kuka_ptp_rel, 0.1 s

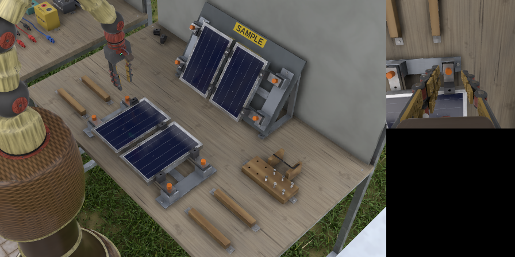R joints -10 7 34 108 -2 28 -80, 494 72 150, 4 0 -100, 100 1 4, 43. Torso joints 319. Base. Camera -295 -1240 1475, 45 52 -73, 75 -66 0

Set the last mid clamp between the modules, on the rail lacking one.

PTP_REL {A1 0.05, A2 -0.03, A3 0.00, A4 0.03, A5 0.04, A6 -0.01, A7 -0.08}
SET_base({forward 0.8, left 24.6, turn_left 0.00})
